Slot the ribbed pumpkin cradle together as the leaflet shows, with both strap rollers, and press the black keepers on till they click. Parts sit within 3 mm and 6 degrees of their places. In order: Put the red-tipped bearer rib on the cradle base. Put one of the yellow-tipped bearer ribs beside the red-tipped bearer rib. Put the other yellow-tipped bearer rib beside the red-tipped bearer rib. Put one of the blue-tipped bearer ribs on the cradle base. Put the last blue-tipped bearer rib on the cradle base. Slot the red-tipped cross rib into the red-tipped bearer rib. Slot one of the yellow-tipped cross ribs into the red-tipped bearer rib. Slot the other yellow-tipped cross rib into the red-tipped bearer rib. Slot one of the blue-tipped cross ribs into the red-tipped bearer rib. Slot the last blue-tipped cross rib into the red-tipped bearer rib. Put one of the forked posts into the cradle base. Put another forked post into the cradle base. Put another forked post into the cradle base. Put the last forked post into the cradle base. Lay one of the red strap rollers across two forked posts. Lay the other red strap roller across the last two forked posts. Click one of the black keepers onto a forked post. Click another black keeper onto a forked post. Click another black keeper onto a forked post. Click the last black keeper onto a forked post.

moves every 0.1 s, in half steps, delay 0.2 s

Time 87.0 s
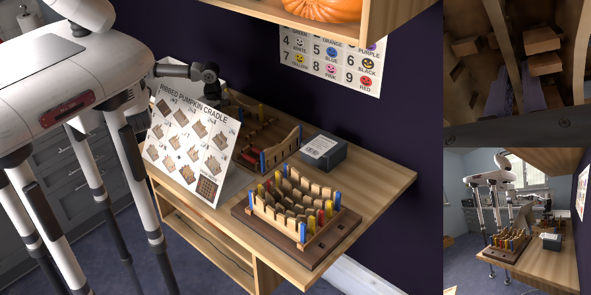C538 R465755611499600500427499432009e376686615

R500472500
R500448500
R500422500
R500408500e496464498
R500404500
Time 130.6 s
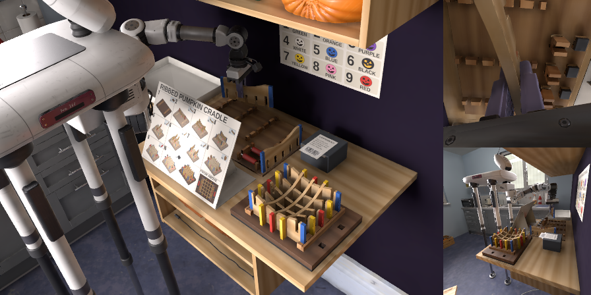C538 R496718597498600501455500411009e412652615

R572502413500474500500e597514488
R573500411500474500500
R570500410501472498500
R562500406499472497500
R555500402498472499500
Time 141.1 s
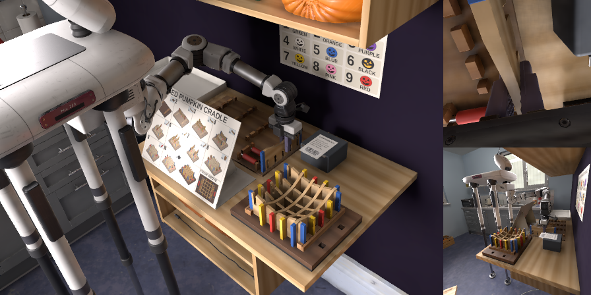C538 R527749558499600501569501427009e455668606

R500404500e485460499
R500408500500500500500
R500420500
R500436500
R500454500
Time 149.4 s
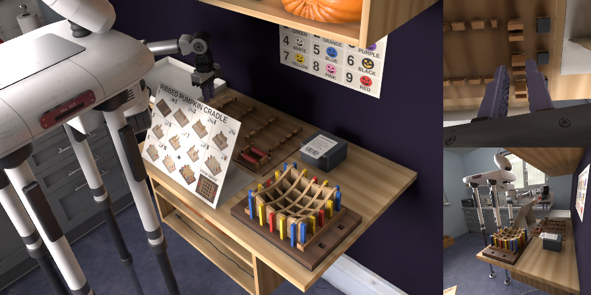C538 R458722608500600500433500425020e367676610

R492570512
R497556501
R501540498
R500522500
R500508500
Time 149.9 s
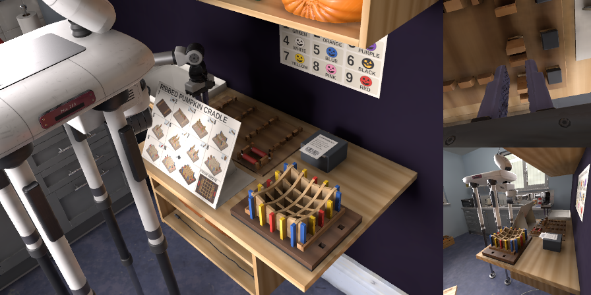C538 R454738613499600499427499432020e364684609

hold
hold
Re502484501
R502500501e500456500
Re501432498
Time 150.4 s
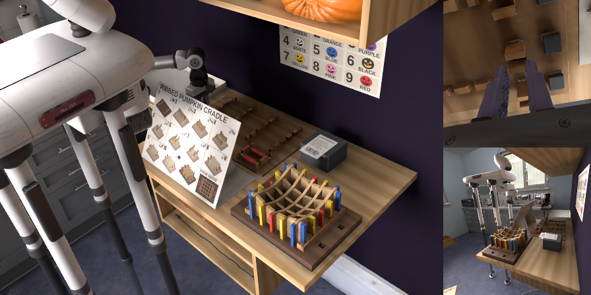C538 R454740613499600499427499432020e364684609

Re506426496
Re505428494
Re511426492
Re511438492
hold
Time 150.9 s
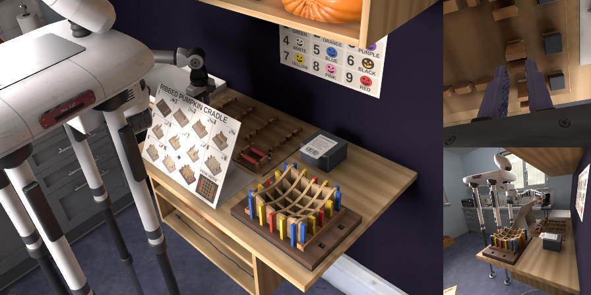C538 R454740613499600499427499432020e366665608

hold
R500500500501500498516
hold
hold
hold
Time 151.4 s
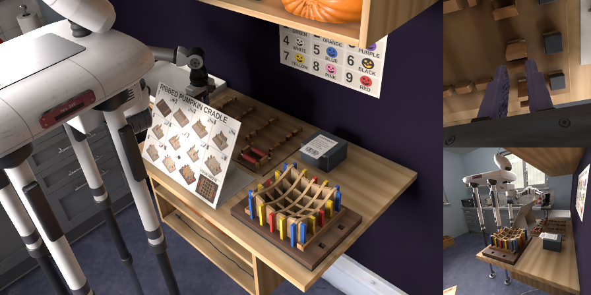C538 R454740613500600500427500432020e366661607

hold
hold
hold
R500508500
R501522498
R501532498
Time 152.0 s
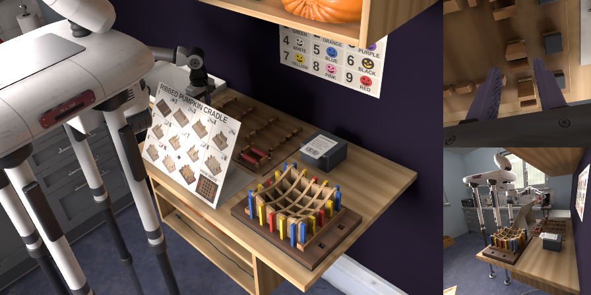C538 R454740613500600500427500432036e366661607

R500536500
R497532501
R498524499
R500516500
hold
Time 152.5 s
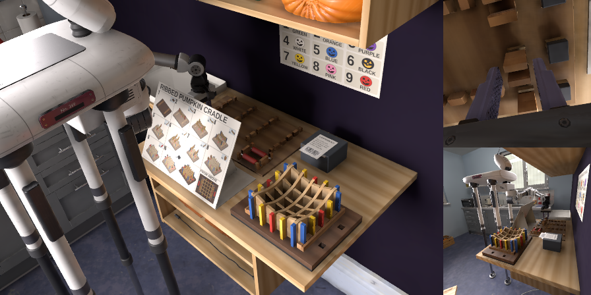C538 R453748613500600500427500432036e367665609

hold
R500498500499500502464
hold
R500500500
hold
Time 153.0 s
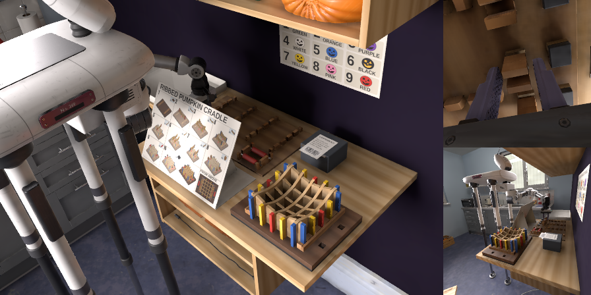C538 R453749613499600499427499432035e368666609

hold
R500488500
R500468500
R500438500
R500414500
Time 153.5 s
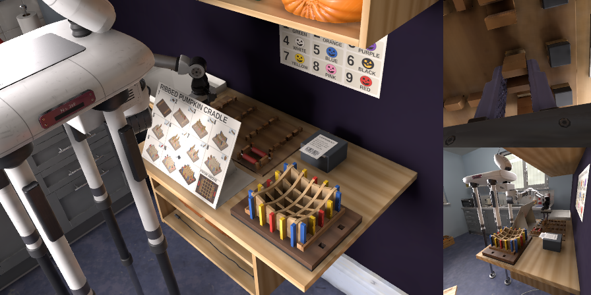C538 R453748613499600499427499432024e367664609

R502398496
R505392494
R521406475e510480498
R542428452e534498517
R561458432e558492527
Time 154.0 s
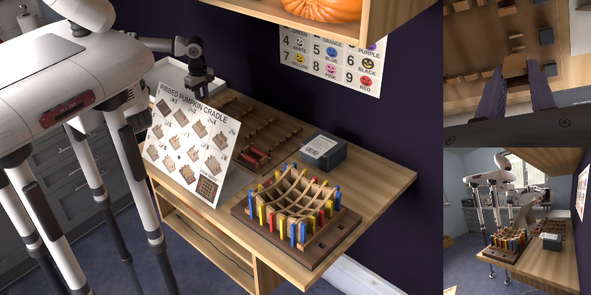C538 R454723612499600500427499431024e366653605

R571484419e576490531
R573498416e586514538
R573500416e592516535
R573500416
R574500414
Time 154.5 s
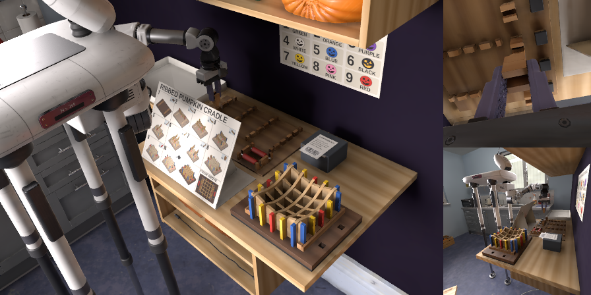C538 R471716593499600500427499432024e387654613

R574500414e610490508
R573500416e614518510
R572500418e615520502
R572500418e613504489
R572500413
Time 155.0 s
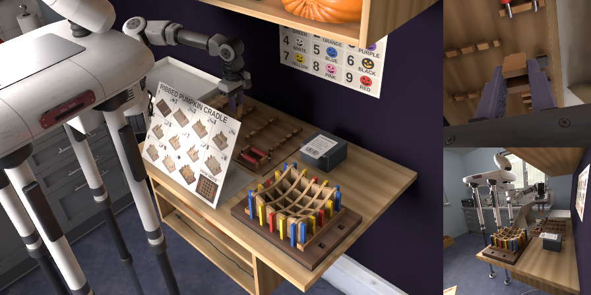C538 R491716570499600500427499432024e417654615

R570500412
R568500413
R566500412
R563500409
R561500405
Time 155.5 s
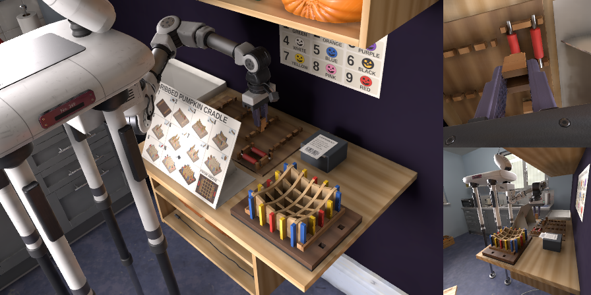C538 R510716548498600500427499431024e447652606

R559500404
R556500405
R554498404
R553498401
R552500401
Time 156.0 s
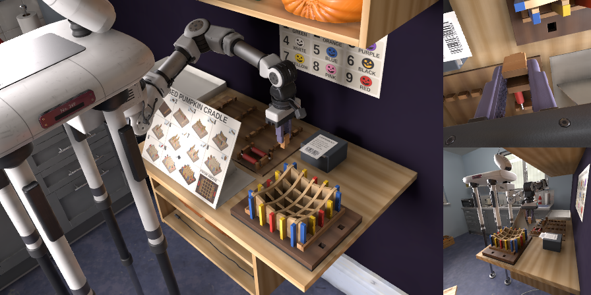C538 R525716525499600501427499431024e466651592

R552500401
R553500403
R553500403
R553500403
R553500401
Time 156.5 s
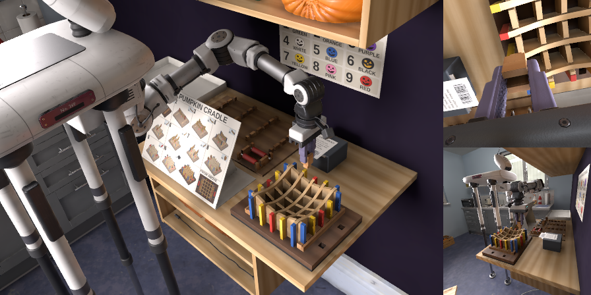C538 R540716496499600501427500431024e487654564

R553502401
R553506403
R543530423
R529566452
R517582479
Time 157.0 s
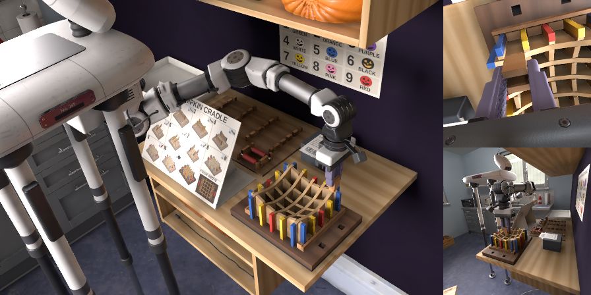C538 R555716470499600501427500432024e496660535

R507578495
R502560501
R499540502
R500522500
R500510500
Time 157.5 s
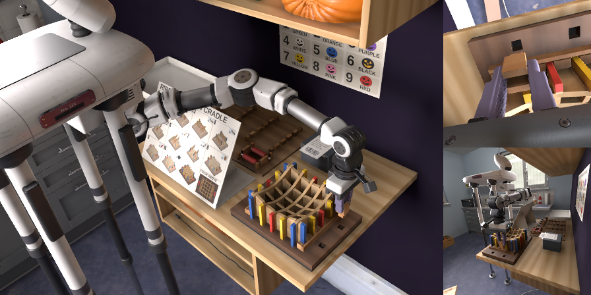C538 R557734466500600501427500432024e498670532

hold
hold
R499502502
R500514500
R502530501
R500538500
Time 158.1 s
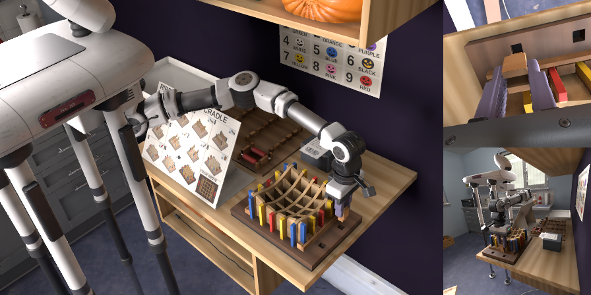C538 R557737466500600500427500432024e498671533

R500538500
R500532500
R500526500
R500522500
R500518500
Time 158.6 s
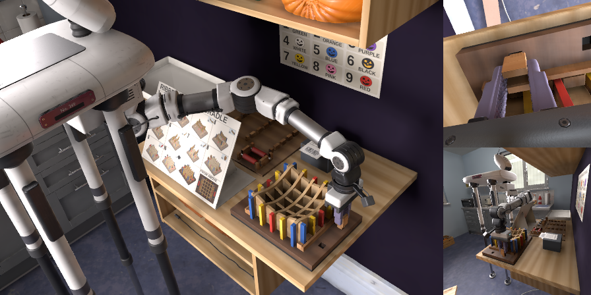C538 R557746466500600501427500432024e498675532

R500510500
R500504500
hold
hold
R500502500500500500513
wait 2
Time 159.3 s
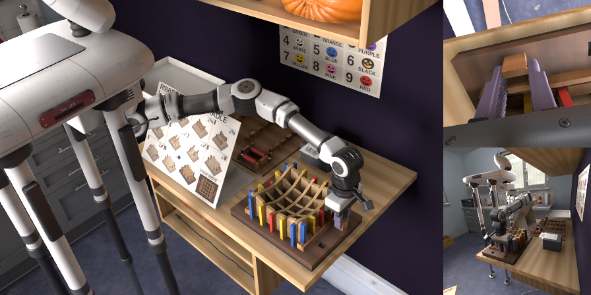C538 R557749466500600501427500432024e498676532

hold
hold
hold
R500490500
R500470500
R500440500
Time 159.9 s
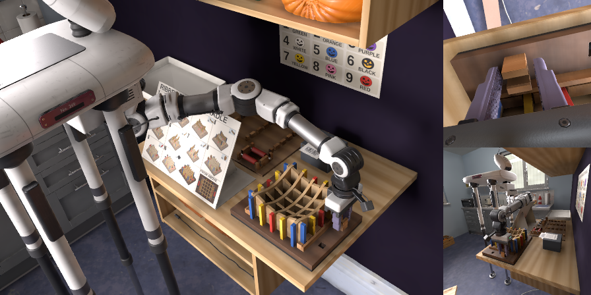C538 R557749466500600501427500432037e498676532

R500414500
R496400507
R489398521
R477420547
R463454575
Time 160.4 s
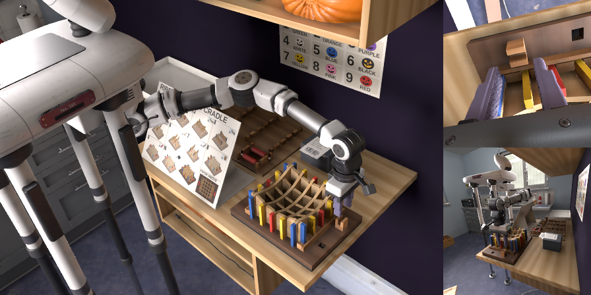C538 R557729467500600501427500432037e497665535

R454482593
R450496600
R448500599
R447502601
R449502602
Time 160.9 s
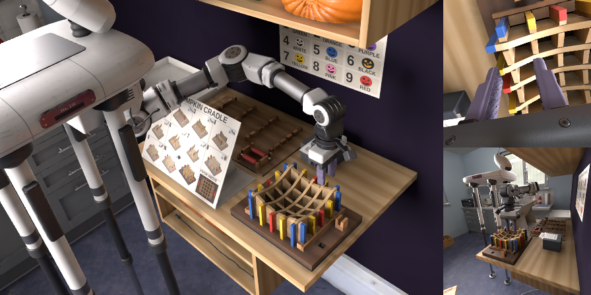C538 R546720488500600501427501432037e489657562

R450502600
R448502599
R447502601
R446502600
R444502599
